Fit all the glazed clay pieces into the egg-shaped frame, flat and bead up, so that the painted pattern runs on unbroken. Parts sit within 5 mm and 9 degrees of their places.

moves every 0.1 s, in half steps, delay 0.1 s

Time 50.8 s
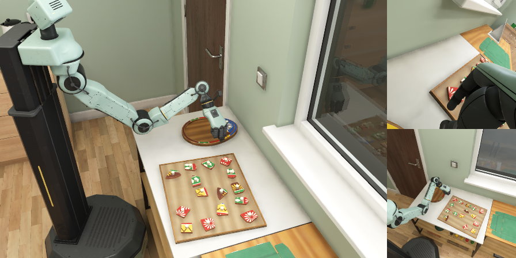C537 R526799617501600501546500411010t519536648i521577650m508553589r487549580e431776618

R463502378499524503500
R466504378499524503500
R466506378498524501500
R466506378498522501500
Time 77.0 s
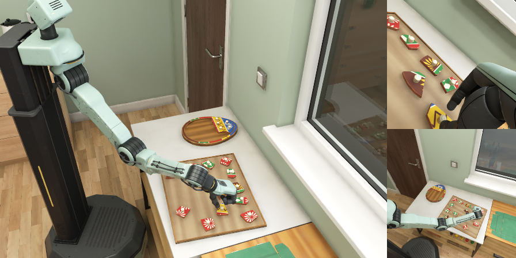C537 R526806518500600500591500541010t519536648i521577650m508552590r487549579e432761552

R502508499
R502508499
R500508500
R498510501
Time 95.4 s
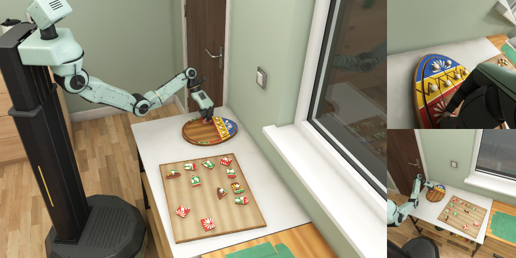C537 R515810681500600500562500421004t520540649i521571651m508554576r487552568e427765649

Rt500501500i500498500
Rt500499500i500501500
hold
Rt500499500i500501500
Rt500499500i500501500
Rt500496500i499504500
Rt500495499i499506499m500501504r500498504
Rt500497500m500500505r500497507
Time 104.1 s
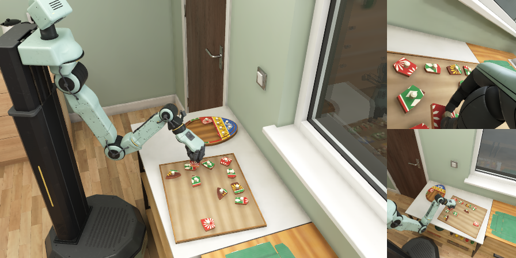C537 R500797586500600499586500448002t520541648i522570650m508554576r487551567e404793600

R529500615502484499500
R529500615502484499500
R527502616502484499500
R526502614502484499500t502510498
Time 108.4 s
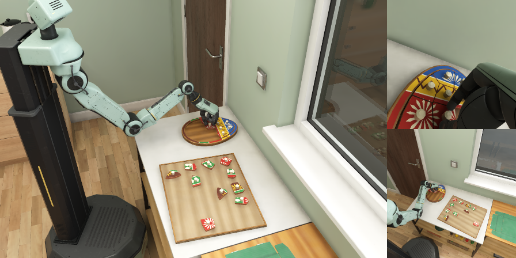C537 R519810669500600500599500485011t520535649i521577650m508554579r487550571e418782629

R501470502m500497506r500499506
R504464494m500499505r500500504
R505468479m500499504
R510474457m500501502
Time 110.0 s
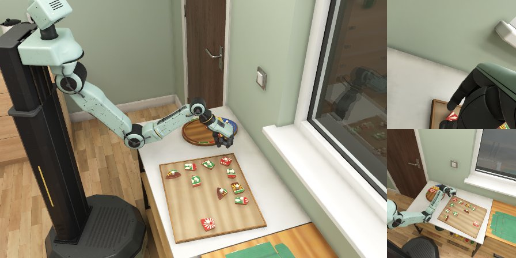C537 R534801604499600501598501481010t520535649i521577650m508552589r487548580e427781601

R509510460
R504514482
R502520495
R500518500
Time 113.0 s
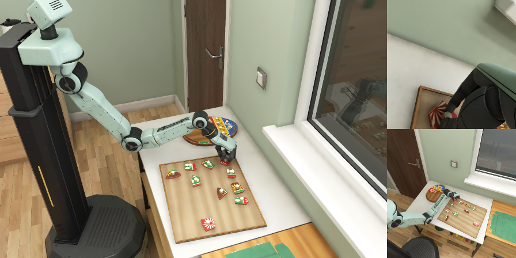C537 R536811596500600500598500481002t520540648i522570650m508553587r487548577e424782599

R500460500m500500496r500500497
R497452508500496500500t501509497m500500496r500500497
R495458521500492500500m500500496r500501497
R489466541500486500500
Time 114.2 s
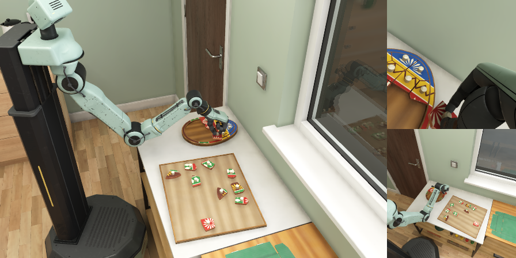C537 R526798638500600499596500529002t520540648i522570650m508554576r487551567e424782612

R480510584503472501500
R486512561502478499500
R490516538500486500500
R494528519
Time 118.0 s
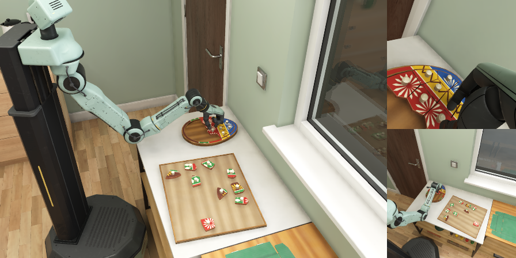C537 R522804655501600500588500548010t519536648i521577650m508553586r487549578e423782615

R494486422500514500500m500500502r500500501
R491490397500518500500m500500501
R489492385498520501500
R491492379498520501500
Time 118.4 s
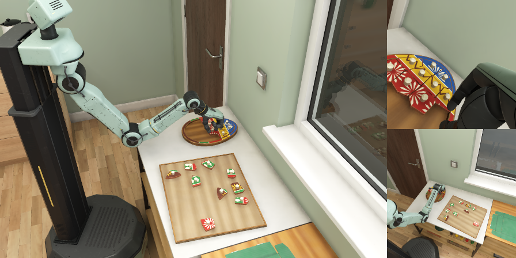C537 R521801636501600500593499538010t519535648i521577650m508553589r487549580e420785607

R491494379498520501500
R492494381498522501500
R492494381501522502500
R489496380501520502500
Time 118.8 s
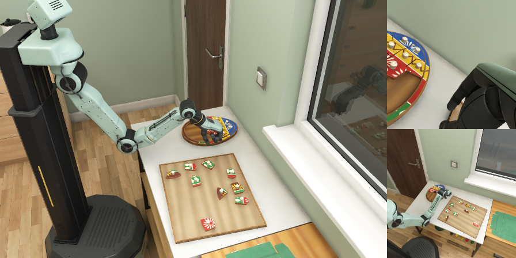C537 R519799609500600500598499522010t519535648i521577650m508552589r487549580e417787598

R491498379498520501500
R492500381498522501500
R492498381498522501500
R491500379498520501500
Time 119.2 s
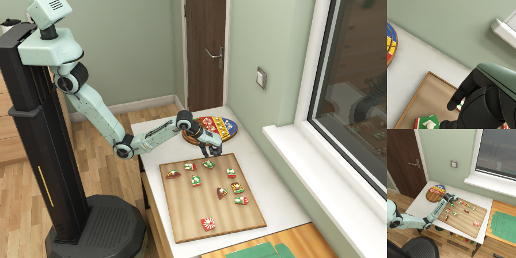C537 R517799583500600501600500506010t519535648i521577650m508552589r487549580e416787589

R491502379497520499500
R490502382497522499500
R490502382498522501500
R492504381498522501500
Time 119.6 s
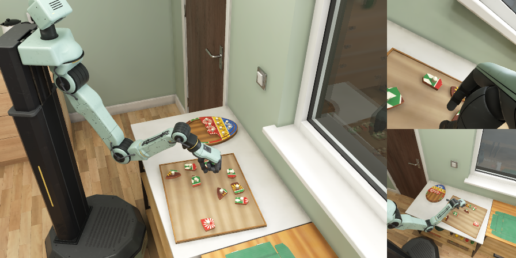C537 R515799556500600501600500490010t519535648i521577650m508552589r487549580e416785580

R492504381498522501500
R490506382499520498500
R492506381499520498500
R491506379498522501500
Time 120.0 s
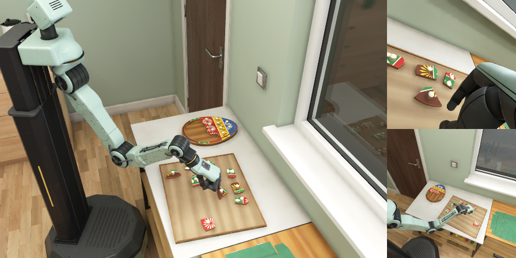C537 R512800529500600501597500475010t519535648i521577650m508552589r487549580e417782570

R492506386497520499500
R493506401497518499500
R493506423497514499500
R496506448497510499500
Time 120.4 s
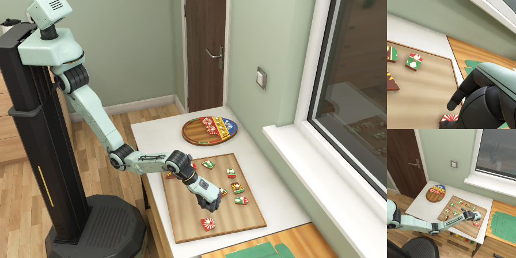C537 R511802506500600501592500461010t519535648i521577650m508552589r487549580e418777561

R498512470
R501518488500502500500
R500520500
R499512503
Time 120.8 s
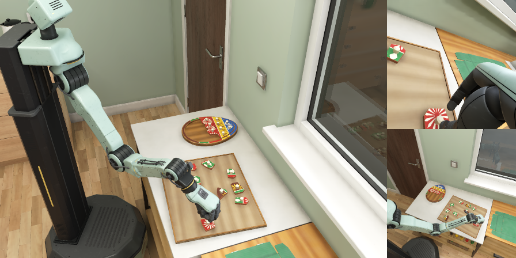C537 R510805500500600501591500458010t519535648i521577650m508552589r487549580e418776559

hold
hold
hold
R500504500
R500508500
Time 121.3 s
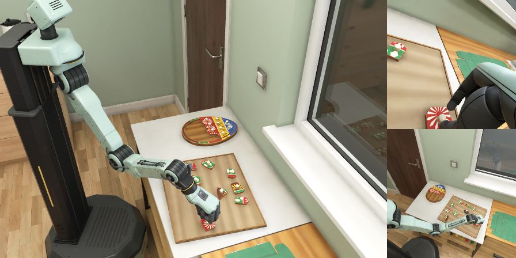C537 R510806500500600500591500458010t519535648i521577650m508552589r487549580e418777560

R501510502
R503508501
R502508499
R500508500
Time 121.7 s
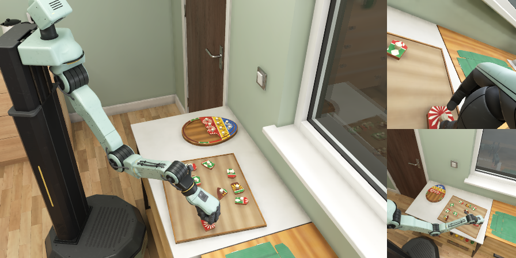C537 R510808500500600500591500458010t519535648i521577650m508552589r487549580e418777560

R498510501
R500510500
R500508500
R500508500
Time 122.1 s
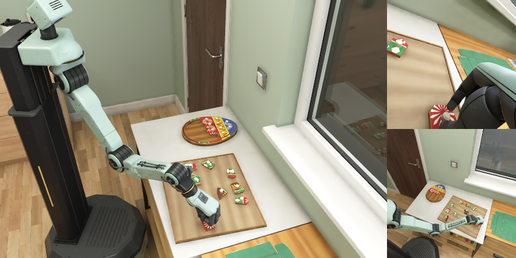C537 R510810500500600500591500458010t519535648i521577650m508552589r487549580e417777560

hold
hold
hold
Rt500502500i500497500
Rt500504500i500494500
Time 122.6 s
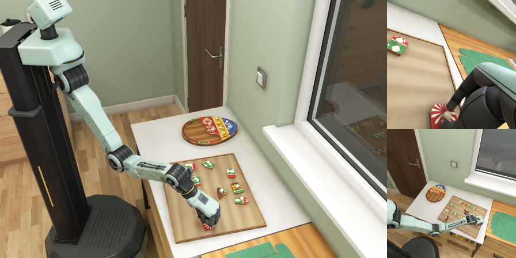C537 R510811500500600500591500458010t519536648i521576650m508552589r487549580e417777560

Rt500504500i501494500
Rt500504500i501494500
Rt500504500i501494500
Rt500501500i500497499
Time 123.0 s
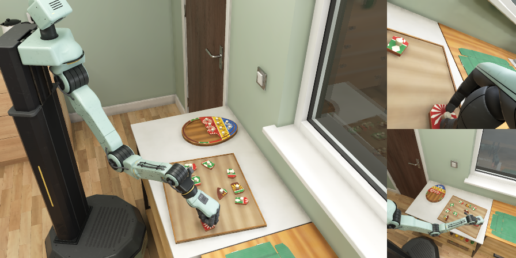C537 R510811500500600500591500458003t519539649i521570651m508552589r487549580e417777560

Rt501505498i501494497m500500499r500500499
Rt501509497i502491496m500500496r500500496
R500494500t501510497i502490497
R500472500m500500496r500500496
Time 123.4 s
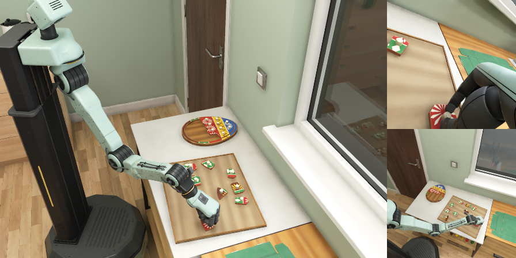C537 R510811500500600501591500458002t520540648i522569650m508553586r487549576e417777560

R500452504i501491497m500500496r500500497
R503450514500496500500m500500496r500500497
R505462531500490500500m500500496r500500497
R506474555500482500500m500500496r500501497
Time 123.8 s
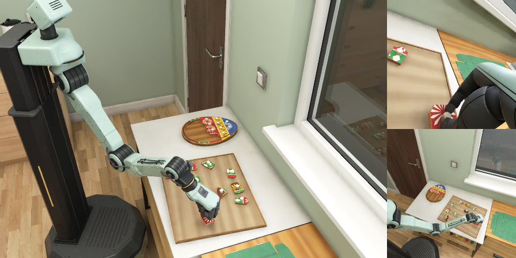C537 R511801503500600500592500461002t520540648i522569650m508553581r487549572e419776560

R506484580500474500500
R510488600500468500500m500500497r500501497
R511490615501464502500
R511492620501462502500m500501498r500501498
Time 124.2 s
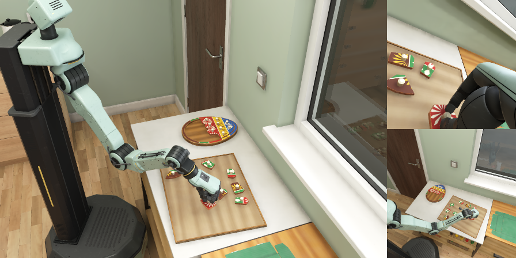C537 R513798524500600500599500483002t520540648i522569650m508553577r487550569e418780567

R511494620500460500500
R512494622502460499500m500501499r499502499
R512494622503462501500
R511496620501462502500
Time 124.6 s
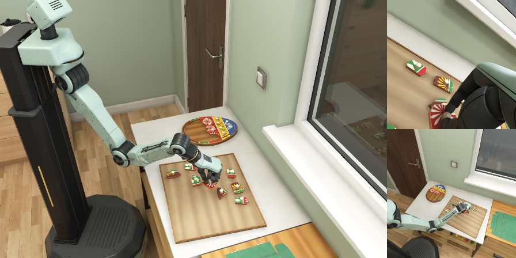C537 R515797551500600499599500512003t520540648i522569650m508554576r486552568e419782576

R511498620501462502500
R512500622503462501500
R512500622503462501500
R511502620502460499500
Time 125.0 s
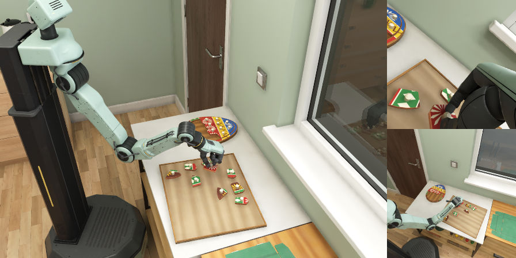C537 R517797578500600499592501540003t520540648i522569650m508554576r486552567e421783584

R511502620502460499500
R511502620503462501500
R514504621503462501500
R511506620502462499500
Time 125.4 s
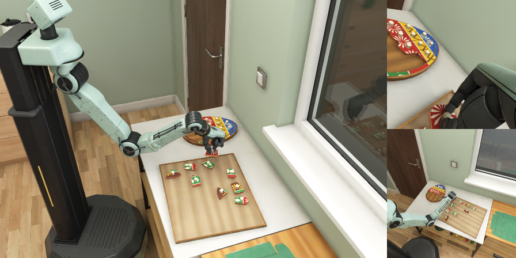C537 R520797604500600499575501566003t520540648i522569650m508554576r486552567e426781592

R511506620502462499500
R511506620502462499500
R511508615502464499500
R509508598502470499500
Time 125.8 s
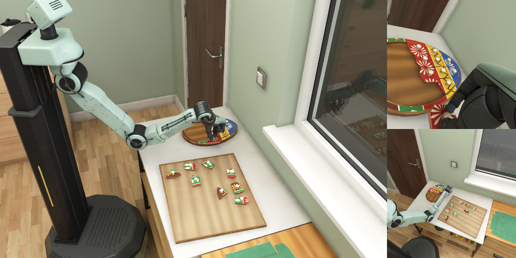C537 R522799630500600499554501584003t520540648i522569650m508554576r486552567e432777601

R508506579502476499500
R506510553502482499500
R504520530500490500500
R502534513
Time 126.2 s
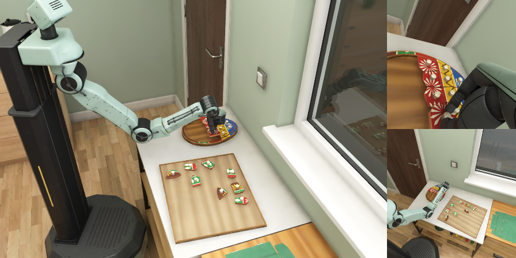C537 R524802643500600499541501591003t520540648i522569650m508554576r486552568e436774606

R501536502502500499500
R499522498
R499506498
hold
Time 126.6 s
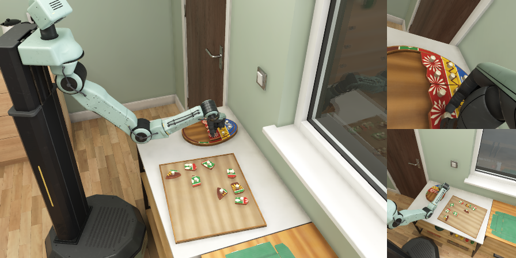C537 R524807644500600500541500591003t520540648i522569650m508554576r486552568e434775606

hold
hold
R503500501
R503504501
R503506501t502510497
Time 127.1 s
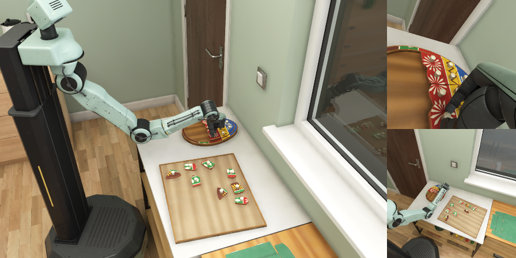C537 R524807644500600500541500591003t520540648i522569650m508554576r486552568e434775606

R500508500
R501506502
R501506502
R501506502
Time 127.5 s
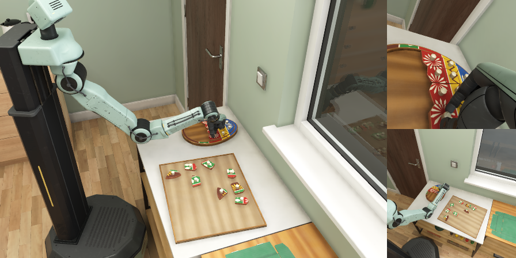C537 R524809644500600500541500591003t520540648i522569650m508554576r486552568e434775606

R500508500
hold
hold
Rt501508498i501492498
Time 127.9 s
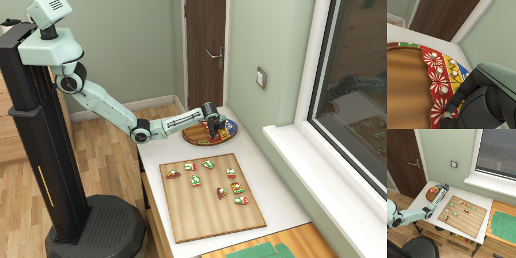C537 R524810644500600500541500591003t520540648i522569650m508554576r486552568e434775606

Rt500504499i500496499
Rt500499500i500500499
Ri500501500
hold
Rt500499500i500501500
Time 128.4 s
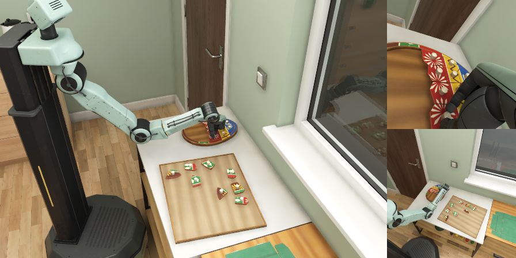C537 R524810644500600500541500591006t520538648i521571650m508554576r486552568e434775606

Rt500498500i500502500
Rt501496500i500503500
Rt500498500m500500501r500500501
Ri499503500m500501504r500498505
Ri499503500m500498508r500499506
R500488500m500499505r500499506
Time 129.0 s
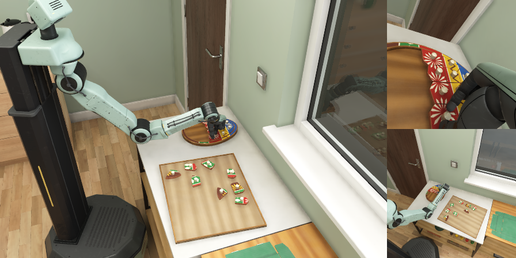C537 R524810644500600500541500591010t520535648i521576650m509554580r486551572e434775606

R500470500m499499507r501499506
R499464494m499500506r501498505
R498468483m500500506r500498504
R493474463r500499502
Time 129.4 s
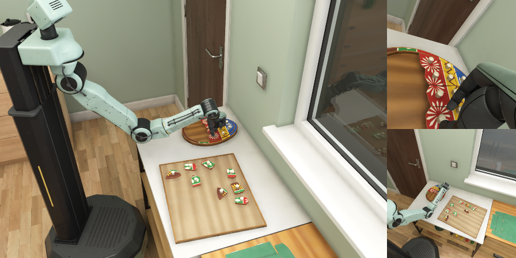C537 R524804642500600500541500591010t520536648i521577650m508552588r487549578e435774606

R490480445
R485486425
R483490408
R482494402
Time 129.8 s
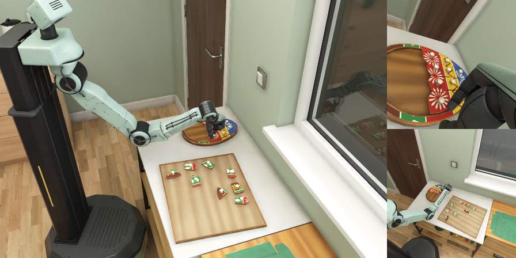C537 R521800626501600500541499591010t520536648i521577650m508553589r487548579e433776599

R482500402499498503500
R482504402
R482506402500498500500
R482508411
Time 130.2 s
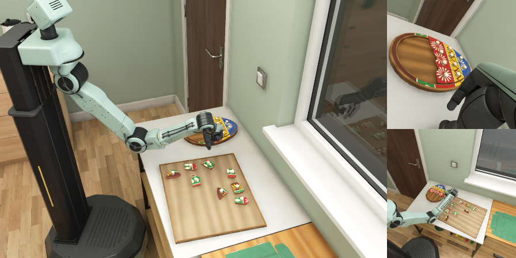C537 R517801605501600501540499592010t520536648i521577650m508553589r487548579e431777589

R485508425
R491508446
R494510465
R497516481
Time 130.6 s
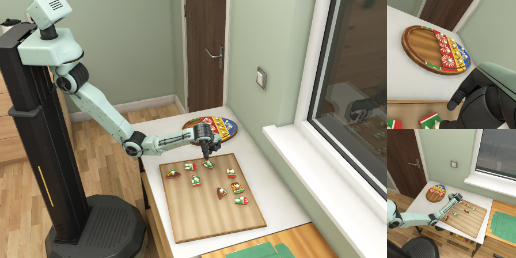C537 R514803592501600501540499592010t520536648i521577650m508553589r487548579e430777583

R500520496
R500516500498500501500
hold
hold
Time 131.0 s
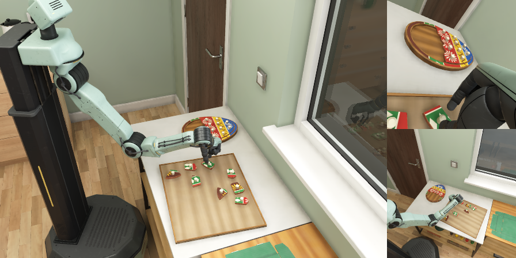C537 R514806591500600500540500592010t520536648i521577650m508553589r487548579e429777583

hold
R500502500
R501506502
R501508502
R502508499
